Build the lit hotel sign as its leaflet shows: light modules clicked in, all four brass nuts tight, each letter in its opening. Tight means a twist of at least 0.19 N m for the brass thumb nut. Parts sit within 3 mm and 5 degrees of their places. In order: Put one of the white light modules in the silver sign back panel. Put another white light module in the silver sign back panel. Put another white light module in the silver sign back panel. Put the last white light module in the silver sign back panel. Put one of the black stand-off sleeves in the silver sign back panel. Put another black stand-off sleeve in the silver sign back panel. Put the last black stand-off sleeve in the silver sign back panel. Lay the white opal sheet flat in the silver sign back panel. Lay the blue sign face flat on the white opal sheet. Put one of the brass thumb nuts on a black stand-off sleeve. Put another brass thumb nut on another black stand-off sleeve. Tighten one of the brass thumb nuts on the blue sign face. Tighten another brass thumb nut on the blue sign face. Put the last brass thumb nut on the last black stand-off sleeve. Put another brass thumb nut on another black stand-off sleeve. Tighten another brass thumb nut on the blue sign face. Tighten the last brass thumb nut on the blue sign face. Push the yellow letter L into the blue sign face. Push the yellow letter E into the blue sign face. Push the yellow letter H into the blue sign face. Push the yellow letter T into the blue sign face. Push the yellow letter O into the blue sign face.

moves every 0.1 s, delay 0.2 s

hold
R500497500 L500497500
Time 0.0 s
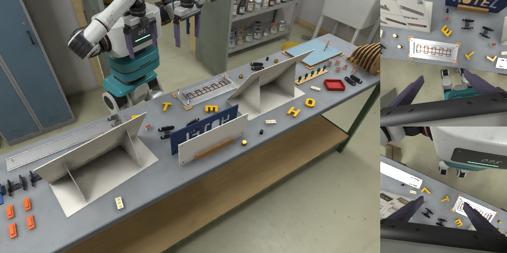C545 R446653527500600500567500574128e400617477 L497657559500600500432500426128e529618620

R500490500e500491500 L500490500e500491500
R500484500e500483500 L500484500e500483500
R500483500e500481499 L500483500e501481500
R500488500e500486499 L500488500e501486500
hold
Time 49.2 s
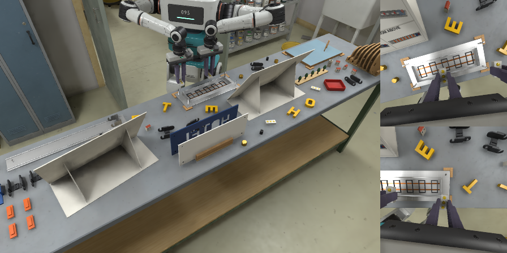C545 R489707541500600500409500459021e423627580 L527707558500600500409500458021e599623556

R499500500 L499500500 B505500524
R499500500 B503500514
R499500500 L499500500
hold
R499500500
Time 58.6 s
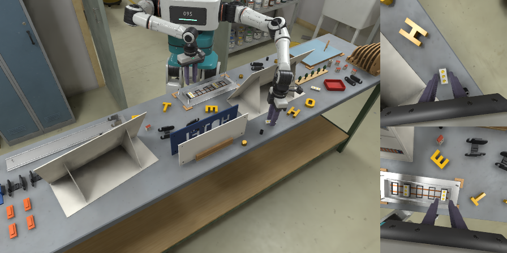C545 R501706540500600500414500449032e431627567 L601730487500600500506500400036e606640559

L500500500500500500464
L500500500
hold
hold
hold
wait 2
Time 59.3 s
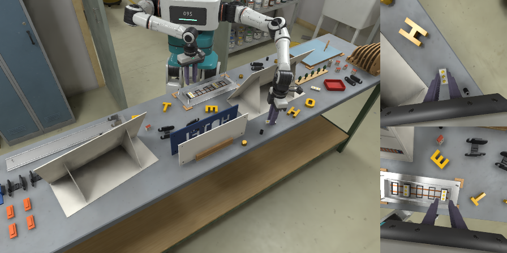C545 R501706540500600500414500449032e431627567 L601730487500600500506500400021e607640559

hold
R498500490 L500490500
R495500480 L500479500
R492500470 L500469500
R490500463 L500463499
R490500460 L496457496499503501500
R490500461 L490454491497506501500
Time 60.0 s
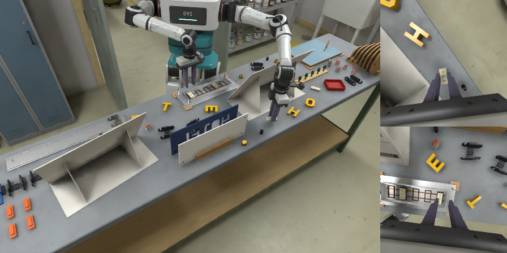C545 R499706532500600500414500449032e433629567 L602722487500600500506500400021e608637561

R491500467 L481455486495509502500
R494500476 L474457483493512502500
R497500487 L468459484492514502500
R499500495 L465461488492515502500
L462464492492515501500e495482503
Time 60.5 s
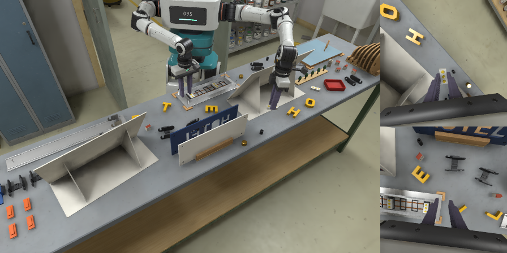C545 R494706513500600500414501449032e440634566 L594698482496600492493492401021e607628561

L459466497491514500500
R500500500500500500500 L457469502492514500500
L456473508493515500500
L455478515494515499500
L456483522495515498500
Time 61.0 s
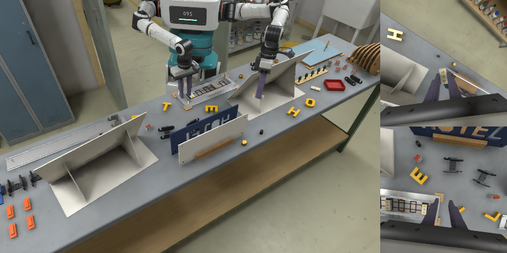C545 R493706512500600500414500449032e441634565 L573678479492597478467477409021e605620563

L459489530497515497500
L463494536499515496500e501489507
L465500539500514495500
L466504541500514495500
L468509542501514495500
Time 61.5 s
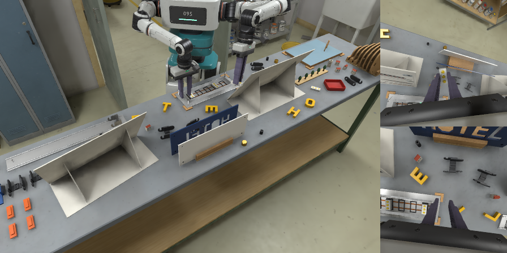C545 R494707512500600500414500449032e441634565 L550670492490596473441472424021e606614567

L470512542502514495500
L470515542502514495500
L469517541503513495500e485491494
L469520539503513495500
L470523538504513495500
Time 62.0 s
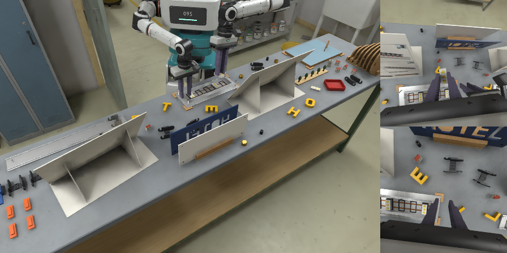C545 R494706512500600500414500449032e441634565 L533675514493597475421479442021e603611567

L470526537505513496500
L469528534506512497500
L468531530507511497500e467503483
L469533527508509497500
L471531522508506498500
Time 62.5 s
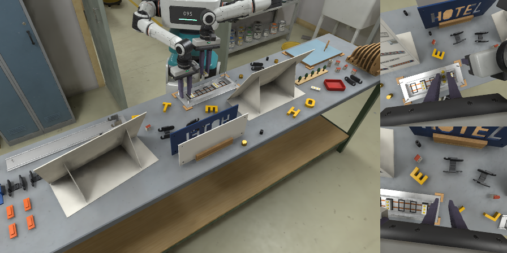C545 R494706512500600500414500449032e441634565 L516688535497599484408491462021e591609560

L475527517507504500500
L480523512506503500500
L485518508505502500500
L491509504503501500500
hold
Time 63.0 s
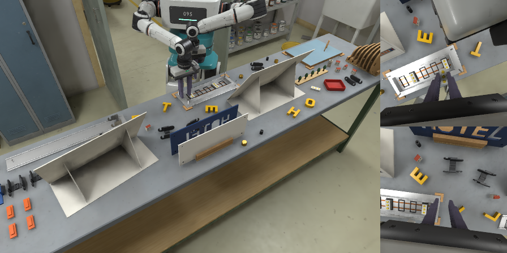C545 R494706512500600500414500449032e441634566 L502704546500600498404499472021e573614551

L500500500
hold
B500500501
B499500510
B497500527
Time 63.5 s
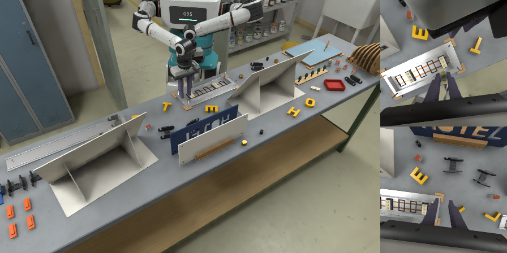C545 R494706512500600500414500449032e441634566 L499707547500600500404500473021e571616550

R502500501 L502499500 B495500545
B494500556
B493500560
R500500500 L500500500 B494499556
B495499545
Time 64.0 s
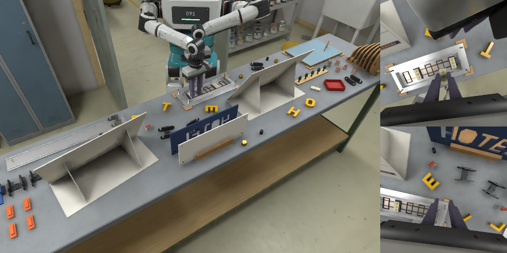C545 R510707514500600500421500439032e451634560 L512706549500600500408500461021e582616561

B497500529
R499500499
R498500499 L498500499
R498500499 L498500499
hold
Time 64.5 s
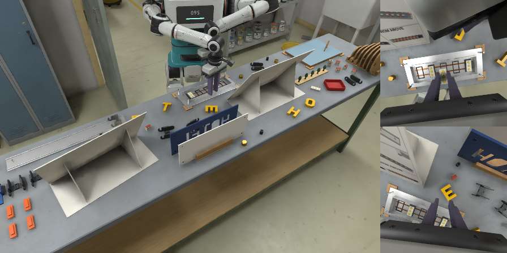C545 R529706519500600500430500429032e464634556 L525706554499600500414500449021e594616575

hold
hold
hold
R500488500 L500509501
R500475500 L500520501
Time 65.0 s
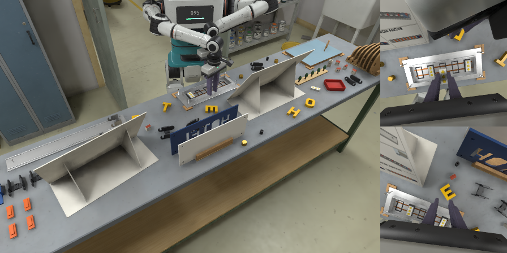C545 R528706518500600500430500429032e463634556 L525706553500600500414500449021e593616575

R500463500 L500528501
R497456501500502500500 L500531500
R487451505500507500500 L500528500
R474451510500512500500 L500521500
R461457515501515500500 L500511500
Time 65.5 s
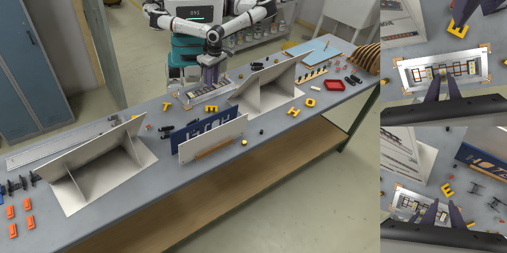C545 R528692518501600500429500429032e463627558 L525717553500600501414500449021e592622572

R453466518501517500500
R448474520501518501500
R445480521501519501500
R444486522501520500500
R443490522501521500500e445491519
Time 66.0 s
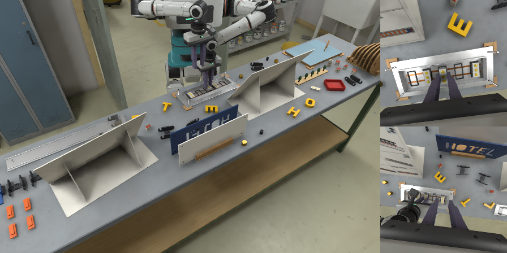C545 R507670526501600499412500452032e440614560 L525723553500600500414500449021e591625571

R443494522501521501500
R443497522502521501500
R443500522502521501500
R442502522501521501500
R442505523501521501500
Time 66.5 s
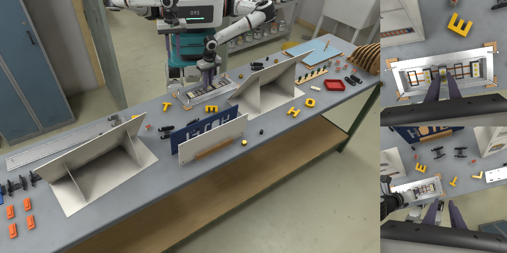C545 R476665538501600499401501488032e409611571 L525723553500600500414500449021e591625571

R442507523501520500500
R443510522501519500500e459520539
R444513521502517501500e464522540
R450513520501514501500
R456513517501512501500
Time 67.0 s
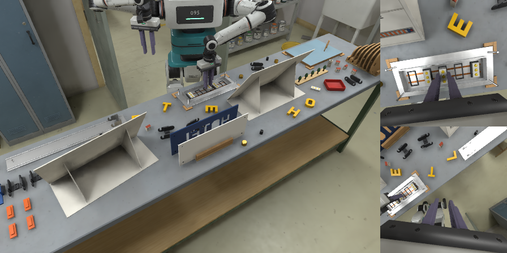C545 R446668550501600499403501526032e384619590 L525723553500600500414500449021e591625571

R465512514501509501500
R474510510501506501500
R486506505
hold
hold
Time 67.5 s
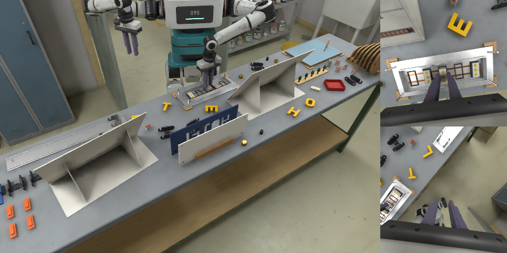C545 R424674558501600499410501544032e372632607 L525723553500600500414500449021e591625571

hold
L500504500
L500508501500499500500
L500510501
L500510500e496501498
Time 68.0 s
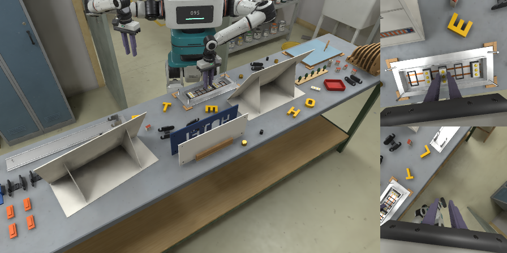C545 R423674559500600500411500545032e371632607 L525724553500600500414500449021e591625571

L500509500e495501498
L500507500e499503499
L500505500
hold
hold
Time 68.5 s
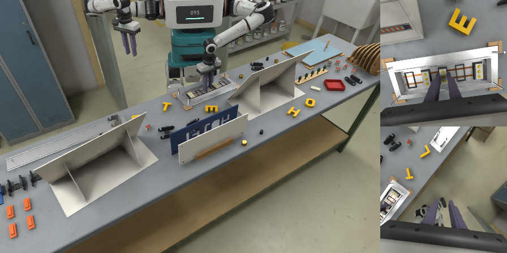C545 R423674559500600500411500545032e371632607 L525728554500600500414500448021e590626570

L500503499500500500515
L500501499500500500511
hold
hold
R500500500
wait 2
L500499500
L500489501
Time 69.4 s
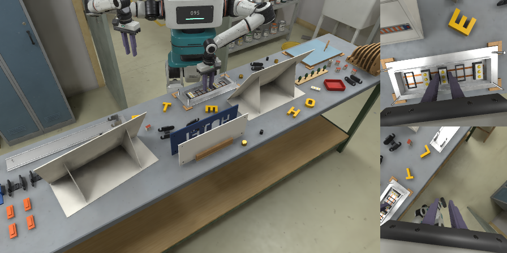C545 R423674559500600500411500545032e371632607 L525728553500600500414500448032e590627570

L500477501
L501466500500498500500
L502458499500495500504
L510452497500489500500
L520450496500482499500e518473520
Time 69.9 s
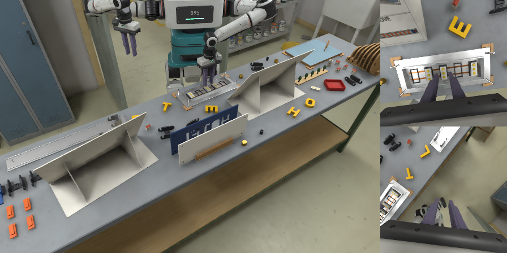C545 R423674559500600500411500545032e371632607 L525717554500600500416500446032e592622572

L530453494500477499500e523476524
L536458492501475500500e527482526
L541463491501473500500
L544467491500472500500
L545470491500471499500
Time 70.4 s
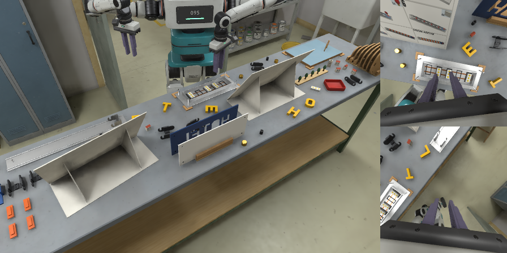C545 R423674559500600500411500545032e371632607 L539692550500600500442500419036e603610583

L546472491501470499500
L547475491501470499500e518495524
L548477492500469499500e516496524
L549478493500468499500e515498522
L549479494500468499500e514500520
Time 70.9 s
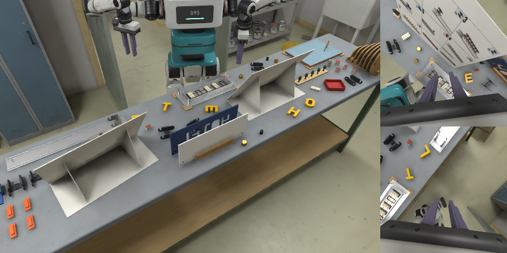C545 R423674559500600500411500545032e371632607 L564676546499600500494500400036e616607598

L549481494500468499500e512501518
L549483495500467499500e510501516
L550485496500467499500e509502514
L551486497500467499500e508502514
L551487498500467499500e506502511
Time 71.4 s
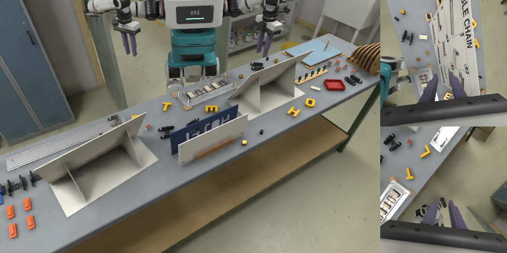C545 R423674559500600500411500545032e371632607 L591665543499600500554500416036e624607609

L551488499500467499500e505502509
L552490501500467499500e505502508
L552492502500467499500e506506505
L552494504500468499500e506509503
L553497505500468499500
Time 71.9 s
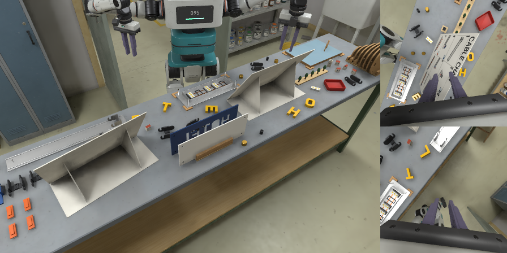C545 R423674559500600500411500545032e371632607 L619659542499600500593501464036e628609615

L553499507500468499500
L553502509500469499500
L553505510500470499500
L553508511500471499500
L552514513501472499500
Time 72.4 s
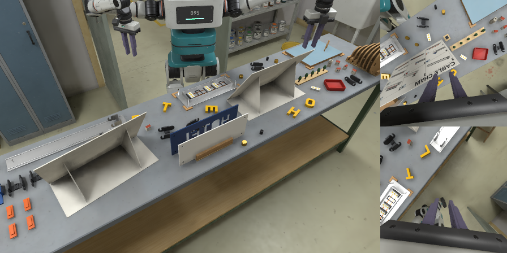C545 R423674559500600500411500545032e371632607 L648658546499600500597501523036e630613616

L551519514500473499500e505516493
L547528514500475499500
L541537513500476499500
L530546509500479498500
L518554505500484499500
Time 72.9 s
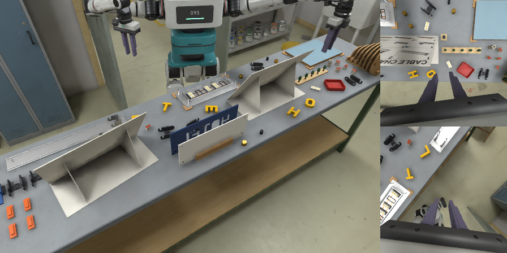C545 R423674559500600500411500545032e371632607 L675669554498600500573501568036e632620613

L509559502500491499500
L503560500
L500554499
L499545499
L500526500e503513503
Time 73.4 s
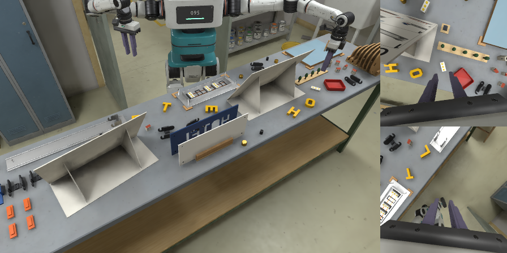C545 R423674559500600500411500545032e371632607 L682699556500600501558500582036e637632616

L500508500
L500500500
hold
L500502500
L500512500
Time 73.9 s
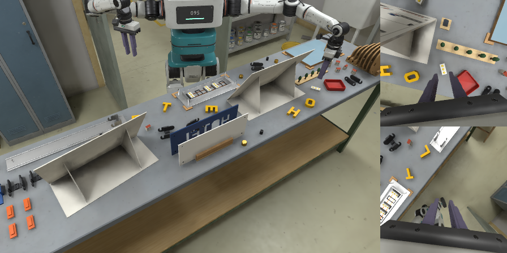C545 R423674559500600500411500545032e371632607 L682708556500600500558500582036e638637617

L500520500
L500515500
L500505500
L500500500
hold
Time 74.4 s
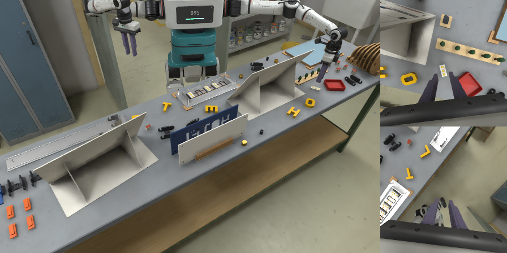C545 R423674559500600500411500545032e371632607 L682715556500600500558500582036e638639617

L500502500
L500509500500497500500
L500518500500494500500
L499525499500494500500
L499528499500494500500
L500524500
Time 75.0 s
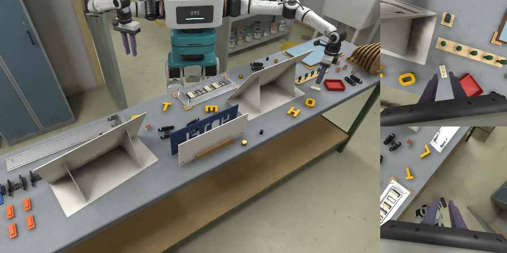C545 R423674559500600500411500545032e371632607 L682718556500600500554500584036e638640617

L500518500
L500510500
L500504500
hold
hold
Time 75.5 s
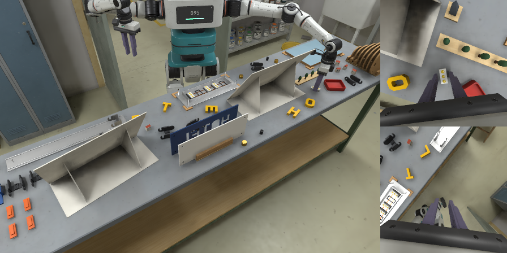C545 R423674559500600500411500545032e371632607 L681730556500600500550500587036e637644615

L500500500500500500464
hold
hold
hold
hold
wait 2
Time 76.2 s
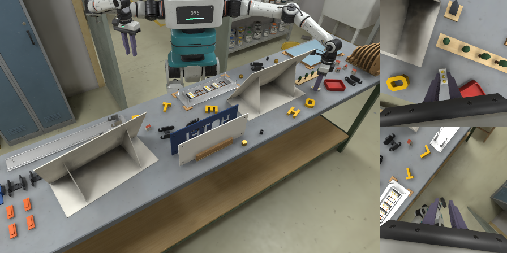C545 R423674559500600500411500545032e371632607 L681730556500600500550500587021e638644615

hold
L500489500
L500477500
L500464500
L500455500
L499446500
L499440501
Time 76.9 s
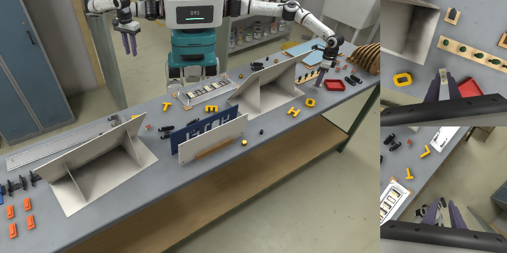C545 R423674559500600500411500545032e371632607 L681721556500600500550500587021e638641617

L496438501501501500500e496477498
L492438501501503500500
L486438501501504500500
L480440501500504500500
L474443502500504500500
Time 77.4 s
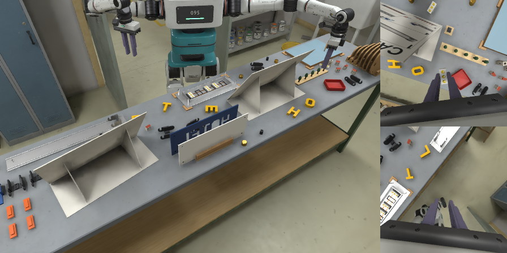C545 R423674559500600500411500545032e371632607 L680689556500600500551500586021e637631618

L468445503501504501500
L462449504501504501500
L457453503501504501500e492474507
L453458504501505501500e489467511
L448462505501505501500e487466513
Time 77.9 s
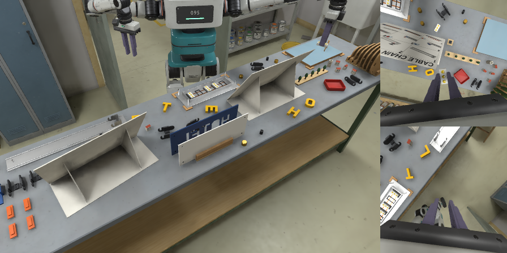C545 R423674559500600500411500545032e371632607 L665658558500600499558500582021e635621620

L444470505500505501500e489472514
L441477505500505501500e490478512
L439484505501505501500e491484508
L437491505501505501500e495491503
L435499505501505502500e500500497
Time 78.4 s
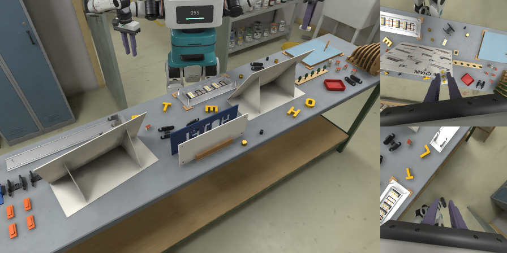C545 R423674559500600500411500545032e371632607 L636639560501600499565500576021e629605627

L435506505500506502500e502506492
L437514505500506502500
L439521505500505502500
L440527505501505502500
L443532504501505502500e496501483
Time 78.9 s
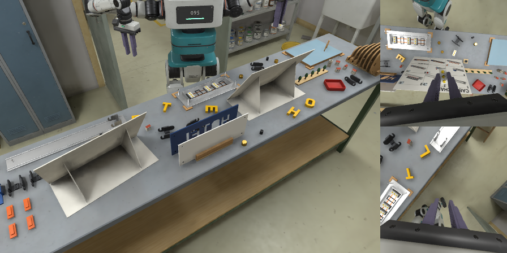C545 R423674559500600500411500545032e371632607 L603639563501600499572499569021e628604626

L446538503500505502500
L450543504500505502500
L454547504500505502500
L457550504500505502500
L461554503500505502500e488500476
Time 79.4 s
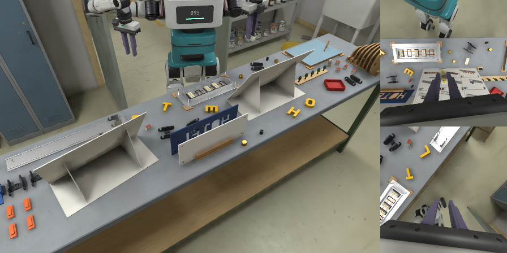C545 R423674559500600500411500545032e371632607 L574657566501600500578499562021e625603618

L466556502500504502500
L471559502500504502500
L476561502500504501500
L481562502500504501500e485512468
L486561502500503502500e485516470
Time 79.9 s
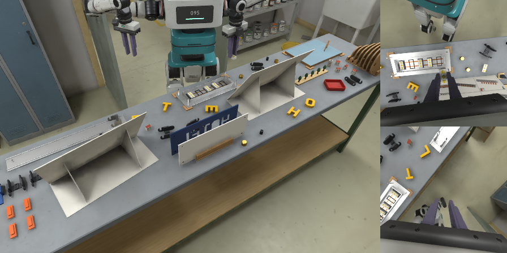C545 R423674559500600500411500545032e371632607 L555686567501600500583499555021e618603604

L491555502500502502500e493525473
L496548501e499531478
L498537500e500526484
L499526500e501521490
L499514501e501512495
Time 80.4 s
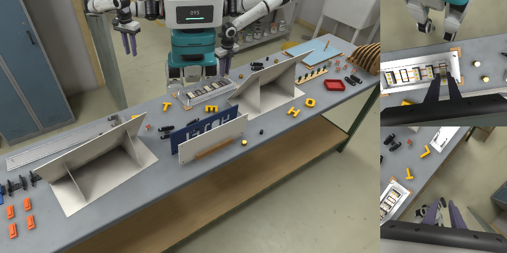C545 R423674559500600500411500545032e371632607 L549716568500600501586499552021e612614588

Le500506498
L500500501500501500500
hold
hold
L499504501500499500500
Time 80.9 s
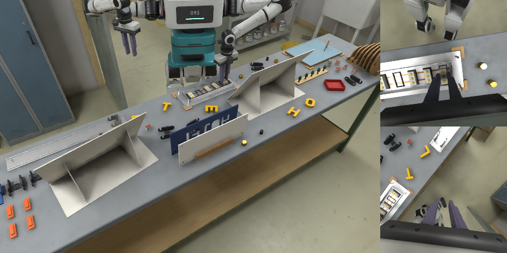C545 R423674559500600500411500545032e371632607 L549723568500600500586500551021e612620586

L499508502
L500510502500499500500
L500511501e500511496
L500510500e503514497
L500508500e503512498
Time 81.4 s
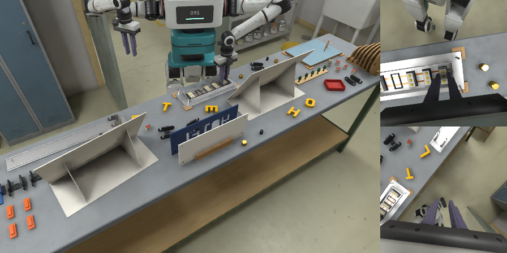C545 R423674559500600500411500545032e371632607 L548726569500600500586500552021e612621584

Le502507499
hold
hold
hold
L500503501500500500515
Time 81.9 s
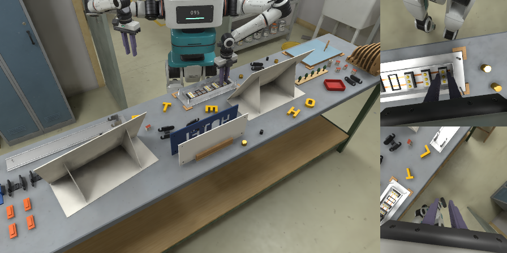C545 R423674559500600500411500545032e371632607 L548728569500600500585500552021e613625584

L500501501500500500511
hold
hold
L500499500
hold
hold
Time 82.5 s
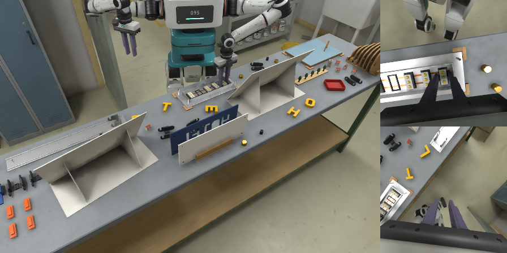C545 R423674559500600500411500545032e371632607 L548728569500600500585500552032e613625584

L500499499
L500490500
L500479500
L499468500500501500500
L497463497500504500504
L486466487501514500500
